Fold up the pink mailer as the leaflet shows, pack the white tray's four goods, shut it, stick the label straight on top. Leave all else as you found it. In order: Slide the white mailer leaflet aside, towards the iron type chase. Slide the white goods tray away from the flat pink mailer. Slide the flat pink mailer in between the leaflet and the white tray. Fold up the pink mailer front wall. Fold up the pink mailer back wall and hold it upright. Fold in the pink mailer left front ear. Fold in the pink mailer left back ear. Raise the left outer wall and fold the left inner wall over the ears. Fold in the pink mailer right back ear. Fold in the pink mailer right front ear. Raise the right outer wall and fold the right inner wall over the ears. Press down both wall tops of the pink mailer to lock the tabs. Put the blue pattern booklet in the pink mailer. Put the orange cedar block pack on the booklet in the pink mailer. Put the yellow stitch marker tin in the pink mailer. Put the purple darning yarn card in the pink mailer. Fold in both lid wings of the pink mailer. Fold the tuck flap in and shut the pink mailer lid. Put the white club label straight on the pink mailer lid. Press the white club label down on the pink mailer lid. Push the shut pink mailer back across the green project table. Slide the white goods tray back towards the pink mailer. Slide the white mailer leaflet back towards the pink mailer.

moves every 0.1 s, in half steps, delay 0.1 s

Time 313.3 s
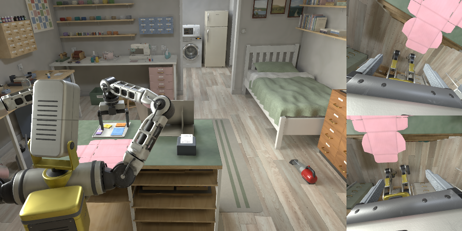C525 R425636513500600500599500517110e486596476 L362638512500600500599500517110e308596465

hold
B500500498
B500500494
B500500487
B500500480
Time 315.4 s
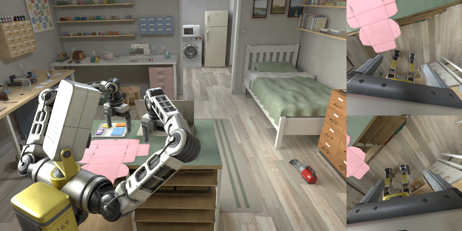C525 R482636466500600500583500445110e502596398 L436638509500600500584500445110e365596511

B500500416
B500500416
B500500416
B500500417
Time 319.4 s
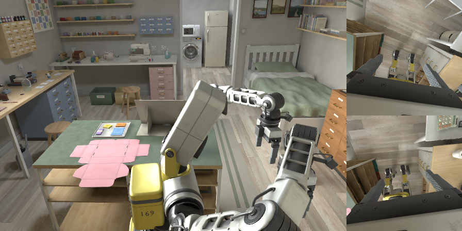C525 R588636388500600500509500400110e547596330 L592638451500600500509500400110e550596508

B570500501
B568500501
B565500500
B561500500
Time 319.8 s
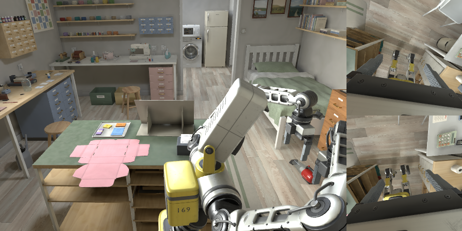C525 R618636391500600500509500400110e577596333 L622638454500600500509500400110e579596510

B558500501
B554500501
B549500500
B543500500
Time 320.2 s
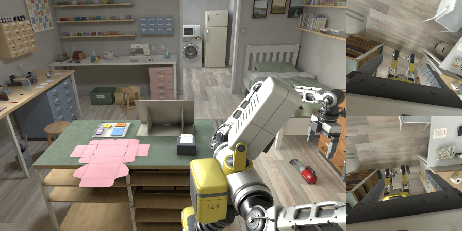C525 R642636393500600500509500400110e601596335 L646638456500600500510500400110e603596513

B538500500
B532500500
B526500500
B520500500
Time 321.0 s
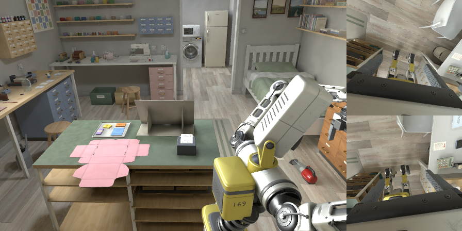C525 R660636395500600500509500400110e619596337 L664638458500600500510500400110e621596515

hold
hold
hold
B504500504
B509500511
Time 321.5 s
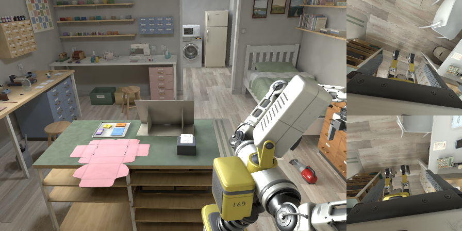C525 R660636395500600500510500400110e620596337 L664638458500600500510500400110e621596515

B516500519
B522501526
B528501533
R501500502 B534501539
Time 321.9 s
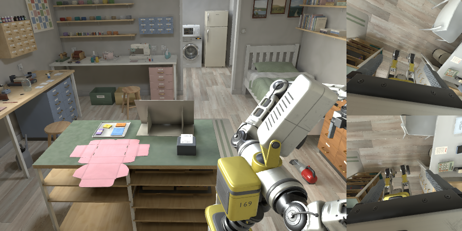C525 R670636402500600500516500401110e636596343 L669637465500600500516500401110e624596520

L501500502 B540501546
B545502552
B549503557
R501500502 B553503562
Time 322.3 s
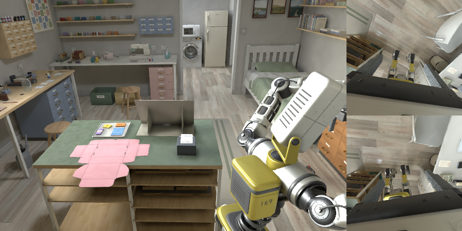C525 R688636417500600500528500404110e658596353 L680637480500600500528500404110e627596528

B557504567
B560504572
L499502502 B563504575
B566505578
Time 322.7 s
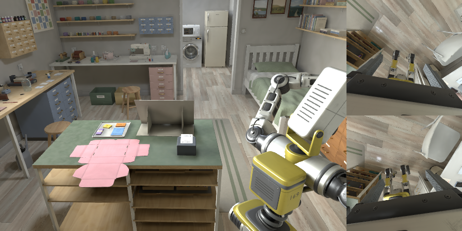C525 R716636451500600500549500413110e707596387 L693637511500600500549500413110e631596547

B569505580
B570505582
L499500502 B570506583
R498500501 B571506584
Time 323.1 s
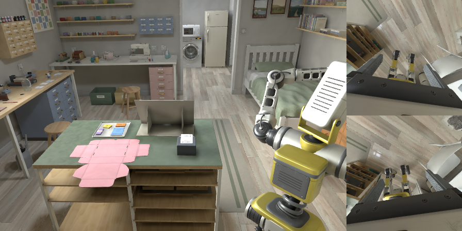C525 R736636494500600500569500428110e743596429 L700638546500600500569500428110e631596567

B571505583
B570505582
B568505580
B566505578
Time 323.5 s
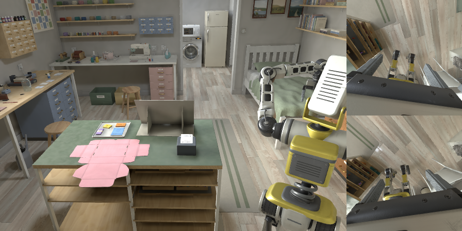C525 R745636542500600500585500447110e769596481 L697638583500600500585500447110e625596585

B564505576
B561504572
B558504568
B554503564
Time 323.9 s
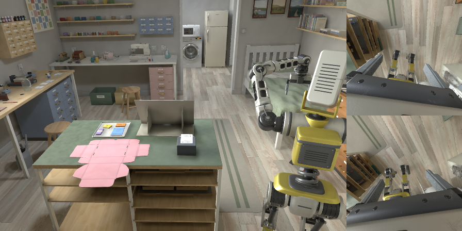C525 R743636585500600500595500468110e779596529 L687638614500600500595500468110e616596600

R501500498 B550503559
B545502553
B540502546
B534501540
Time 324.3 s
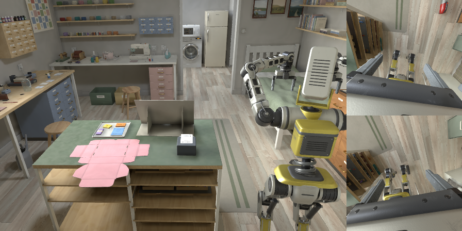C525 R735636617500600500599500485110e780596567 L674638636500600500599500485110e608596610

B528501534
B523500527
L502500499 B517500520
L502500499 B511500513
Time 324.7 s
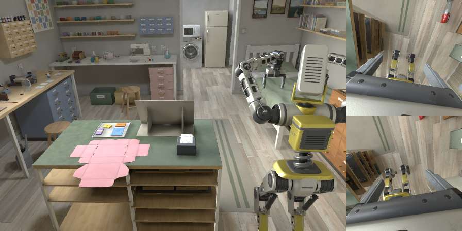C525 R728636634500600500600500494110e779596586 L666638647500600500600500494110e603596614

R503498497
R501498496 L501498498 B504500501
B509500500
B517500500
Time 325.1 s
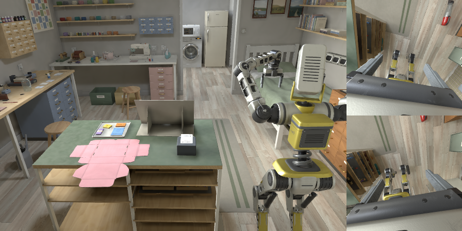C525 R727636637500600500600500496110e778596590 L665637649500600500600500496110e603596616

B525500500
B532500500
B539500501
B545500501
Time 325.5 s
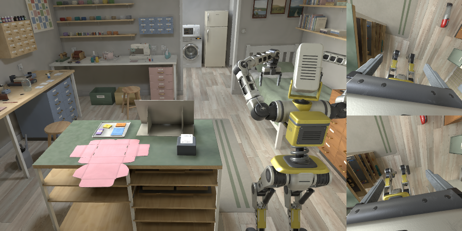C525 R727636649500600500600500496110e779596603 L665637661500600500600500496110e603596629

B550500501
B555500501
B559500501
B563500501
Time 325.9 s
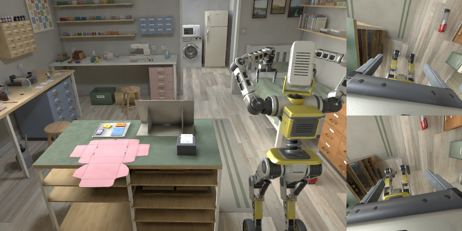C525 R728636671500600500600500496110e780596627 L666637684500600500600500496110e604596652

B566500501
B569500501
B571500501
B572500501
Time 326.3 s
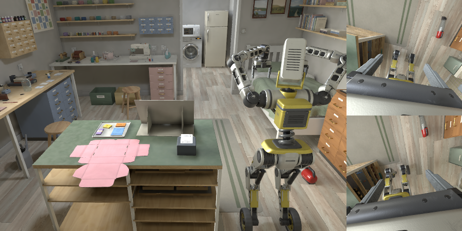C525 R729636701500600500600500496110e781596657 L667638713500600500600500497110e605596682

B571500501
B570500502
B569500502
B567500501
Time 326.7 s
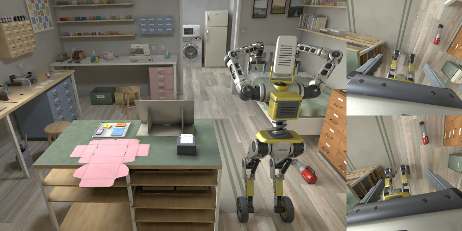C525 R729636729500600500600500497110e781596681 L667638741500600500600500497110e606596705

B565500501
B561500501
B556500501
B551500501
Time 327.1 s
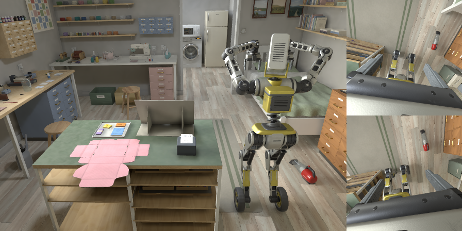C525 R730636761500600500600500497110e782596716 L668638772500600500600500497110e606596740

B545500501
B539500500
B533500500
B527500500
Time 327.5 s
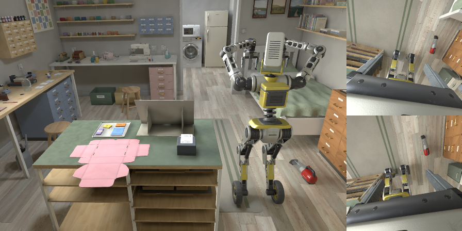C525 R730636780500600500600500497110e783596734 L668638791500600500600500497110e607596757

B520500501
B512500500
B505500500
B503500503
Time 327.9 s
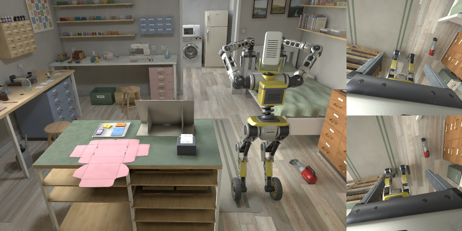C525 R731636787500600500600500497110e783596740 L668638799500600500600500498110e607596763

B506501510
B513501517
B519500524
B524500530
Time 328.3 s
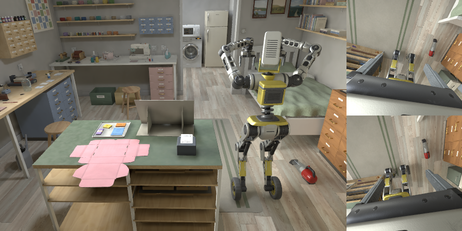C525 R727636792500600500600500501110e781596749 L664637802500600500600500501110e604596764

L500500500 B529501536
R498500501 B534502542
B539502548
B543502554
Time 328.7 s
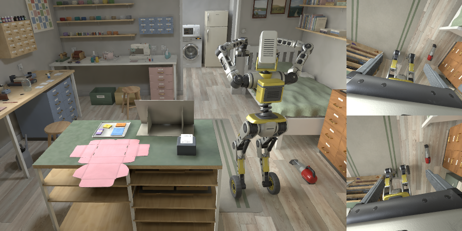C525 R715636811500600500599500513110e773596776 L652637812500600500599500513110e595596768

B547502559
B550503564
B553503568
L496500499 B556504572
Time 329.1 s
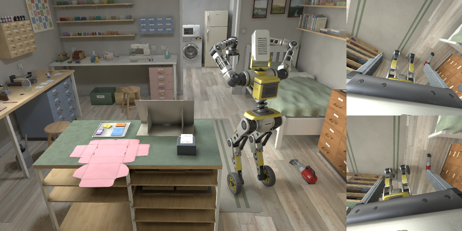C525 R693636836500600500595500531110e755596813 L630637826500600500595500531110e582596772

B559504575
B562505578
B564505581
R498500499 B565505583
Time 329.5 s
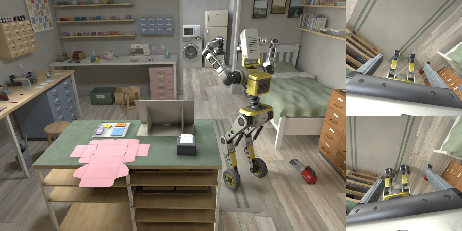C525 R659636861500600500585500552110e723596854 L600637837500600500585500552110e565596773

B565505583
R498500499 B566505584
B566505584
B566505584
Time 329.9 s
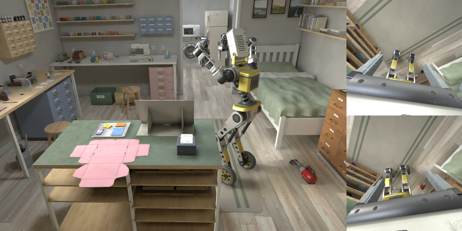C525 R615636879500600500570500572110e679596889 L565637840500600500569500572110e547596770

B565505582
B563505581
B562505579
B560504576
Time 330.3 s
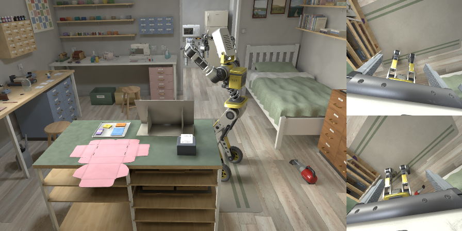C525 R569636884500600500550500587110e630596910 L530638835500600500549500587110e531596762

B557504573
B554503569
B551503565
L500500500 B548503560
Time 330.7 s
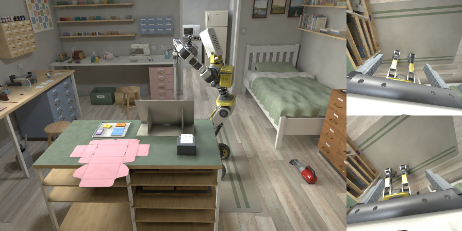C525 R530636880500600500529500596110e584596918 L502637823500600500529500596110e519596753

B544502555
B539502550
B534501545
L502500501 B530501538
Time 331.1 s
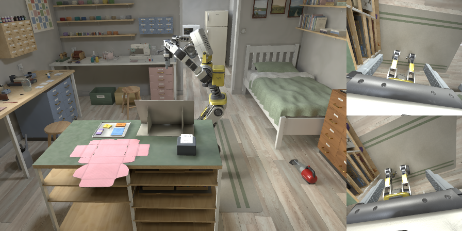C525 R501636871500600500513500599110e550596918 L483638810500600500513500599110e511596745

R502500501 B525501532
B520501525
R504498501 B514500518
B509500511
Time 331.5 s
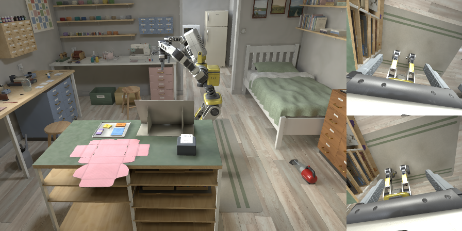C525 R486636864500600500504500600110e533596916 L473638802500600500504500600110e508596740

L501498502 B504500505
B504500501
B510500500
B519500500
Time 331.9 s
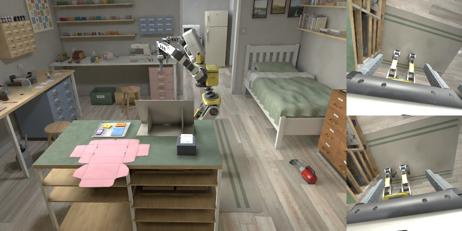C525 R483636863500600500503500600110e530596916 L472637801500600500503500600110e506596740

B527500500
B534500500
B541500500
B548500500
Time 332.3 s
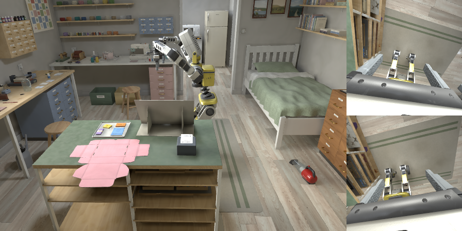C525 R471636864500600500503500600110e516596916 L459637801500600500503500600110e492596740

L498502501 B553500500
B558500500
B562500500
B566500500
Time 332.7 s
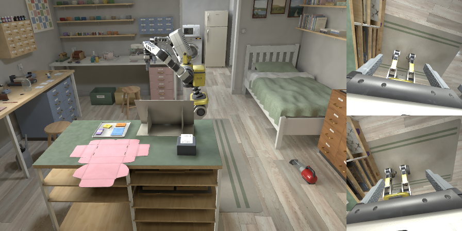C525 R447636865500600500503500600110e491596917 L435637802500600500503500600110e467596741

B568500500
B570500500
B571500500
B571500500
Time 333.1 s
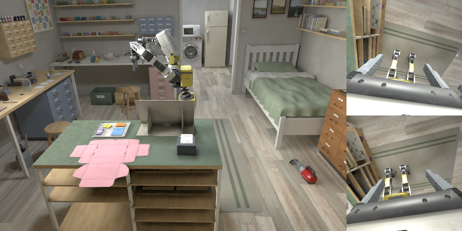C525 R416636865500600500503500600110e460596918 L405638803500600500503500600110e436596742

B569500500
B567500500
B565500500
B561500500
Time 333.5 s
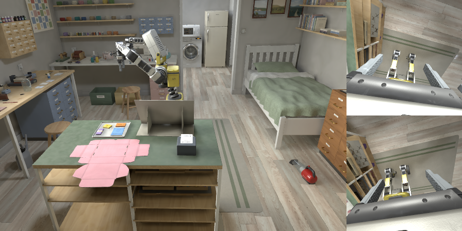C525 R386636866500600500503500600110e430596919 L375638804500600500503500600110e406596743

B556500500
R502500501 B551500500
B545500500
B538500500
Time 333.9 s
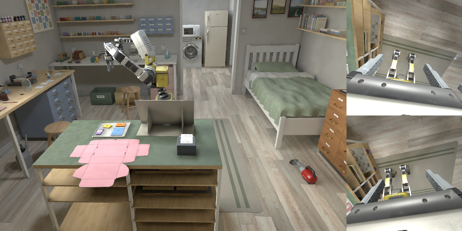C525 R362636867500600500503500600110e408596919 L350638805500600500503500600110e383596743

B531500500
B524500500
B516500500
B508500500
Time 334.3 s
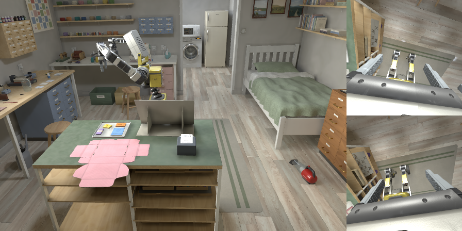C525 R349636867500600500503500600110e397596920 L338638805500600500503500600110e372596744

B502500502
B500500505
B500500510
B501500514
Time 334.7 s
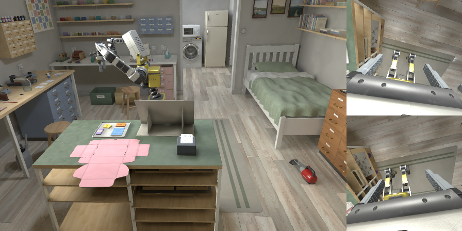C525 R348636867500600500502500600110e395596919 L337638804500600500502500600110e373596743

B502500519
B502500524
L501500498 B503500529
B503500533
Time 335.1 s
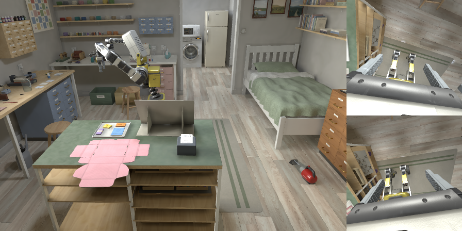C525 R344636861500600500496500600110e387596916 L337638798500600500495500600110e378596738

B503500537
B503500542
R501500498 B504500546
B504500550
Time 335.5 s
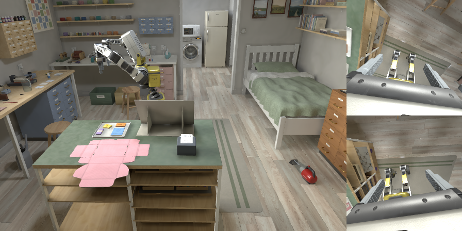C525 R339636850500600500484500599110e373596909 L339638786500600500484500599110e387596732

B504500554
L501500498 B504501558
B505501561
B505500564
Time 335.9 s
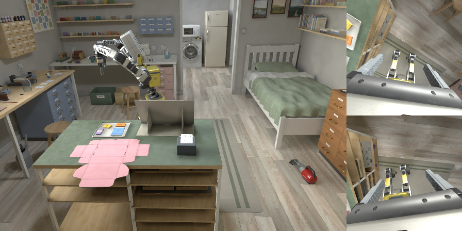C525 R333636832500600500467500595110e357596896 L344638770500600500467500595110e401596724

R498500499 B505500567
B505500570
B505501573
B506501576
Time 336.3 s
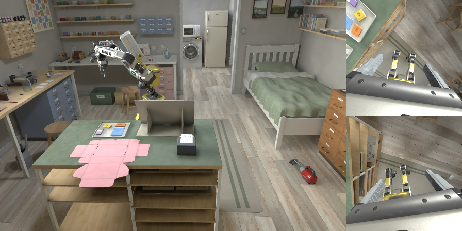C525 R330636810500600500449500586110e340596877 L354638752500600500449500586110e419596718

B506500578
B506500580
B506500581
B507501583
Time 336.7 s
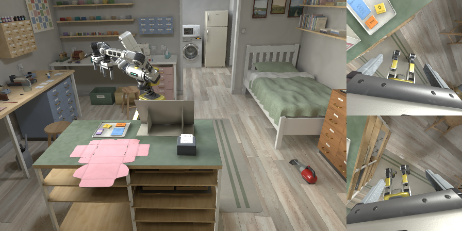C525 R332636785500600500430500571110e326596852 L370638734500600500430500571110e441596717

B507501584
B506501585
R502500501 B506500586
B506500587
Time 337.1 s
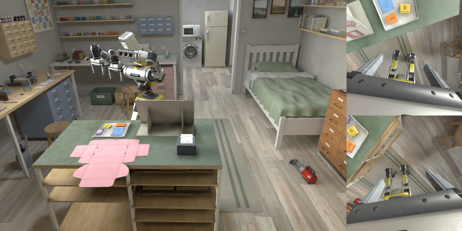C525 R342636759500600500414500551110e318596822 L391638719500600500414500551110e465596721

B507500587
B507501586
B507501585
B506501585
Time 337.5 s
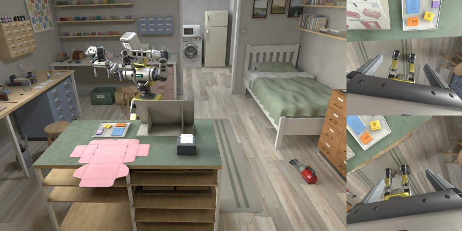C525 R358636736500600500404500526110e319596791 L416638710500600500404500526110e486596732

B506500585
B506500584
B506500582
B506501580
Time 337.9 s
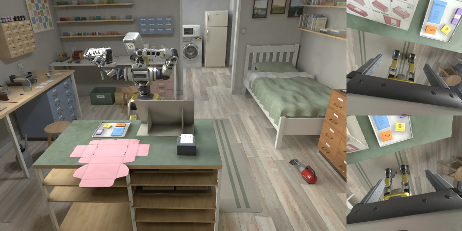C525 R378636718500600500400500501110e327596761 L441638708500600500400500501110e504596747

B506501578
B506500576
B506500573
B506500570
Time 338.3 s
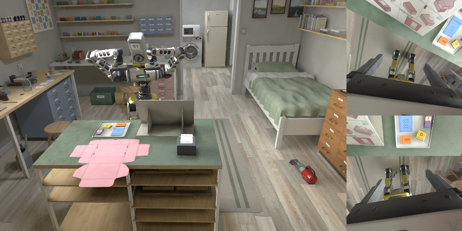C525 R401636707500600500403500477110e340596737 L464638712500600500403500477110e516596764

B505500568
B505500565
B505501562
B504501558
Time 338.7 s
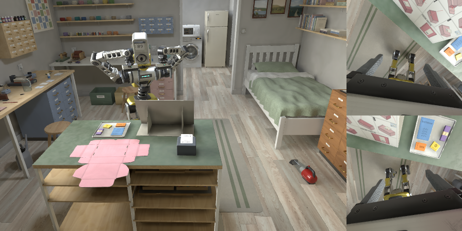C525 R422636702500600500409500458110e356596719 L483638720500600500409500458110e523596781

B504500555
B504500551
R498500499 B504500546
B503500542
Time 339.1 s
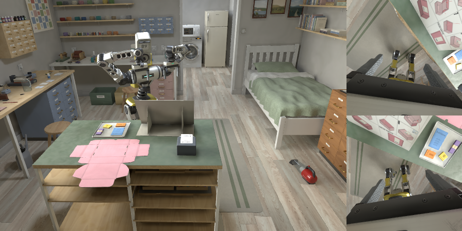C525 R440636701500600500417500444110e371596708 L497638728500600500417500444110e526596795

B503500538
L498500499 B502500534
B502500529
R498500499 B502500525
